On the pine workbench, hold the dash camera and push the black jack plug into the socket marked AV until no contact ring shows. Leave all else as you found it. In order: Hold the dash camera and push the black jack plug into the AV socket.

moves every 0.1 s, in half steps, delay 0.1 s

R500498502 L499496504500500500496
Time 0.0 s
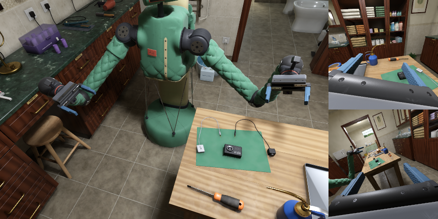C546 R409638399588507453453514413110e340726507 L603630378456507410415530544110e641733490

R516498498500500502500 L495500505
R546500491501498504496 L489508506504498501491
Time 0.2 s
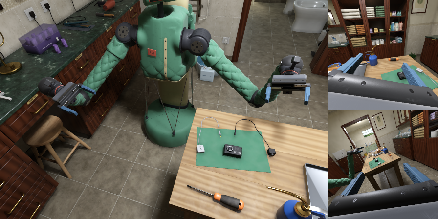C546 R410638399588508453452514413110e340726506 L602630379456507410415530544106e641734491

R575500483501496508500 L483518507508496501500
R596502478502496512500 L480522509510496500493
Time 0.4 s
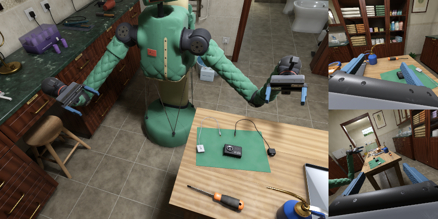C546 R418638397588510455453513412106e342725502 L601632379458509410414528543101e641734491

R605504478504496515500e532476436 L478524509512496500500
R607506476504494517495 L476526511514494502493
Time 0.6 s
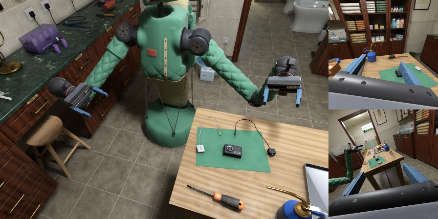C546 R426639395588514456454512412106e343723499 L599634380458512410414527543094e641734492

R609506474503494519500 L474530512514494502500
R611504475503494519500 L470532514514494500493
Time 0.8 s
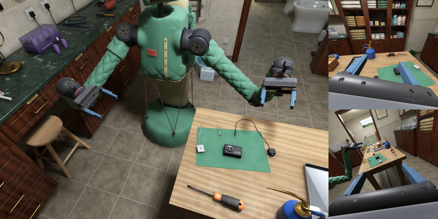C546 R441640391588522458456510411101e348718489 L596639381461518410412523542087e641735493

R609504476505494519500 L468534513516494500500
R609504476505494519495e552460427 L470534514516494502492
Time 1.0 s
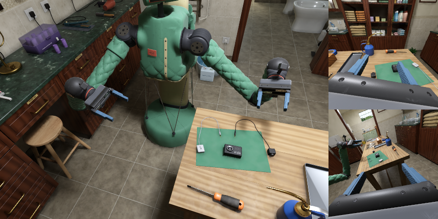C546 R450641389588527460457508410101e350716485 L594642381463521410412521542080e641735494

R609504476503494519500e558460428 L470534514514494502500
R607506476503494519497e559458430 L470534514514496500493
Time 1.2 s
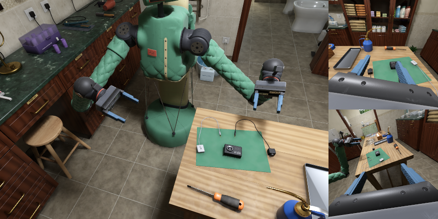C546 R464642385586535463459507409096e358709474 L590647383465527410410517541072e641735495

R607506474503494519500e563454431 L467534515516494500500
R609504476503494519500e567450431 L469534516516494502492
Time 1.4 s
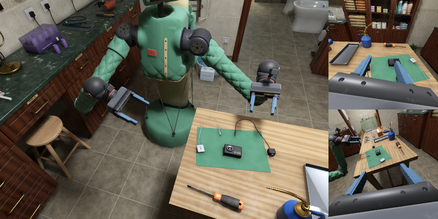C546 R476643382584542466461505408093e364704467 L587651384466532411409515540065e642735496

R611502477503494519500e571448434 L469534516516494502500
R607504476503494519495e574450439 L470532514514494500494
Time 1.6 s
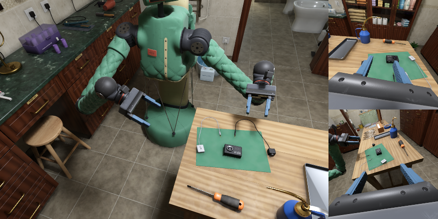C546 R488644379582548469462504407093e371699460 L584655385468537413408512538057e642735496

R607504474503494519500 L470532514514494500500
R607506476505494519497 L472530514516496500494
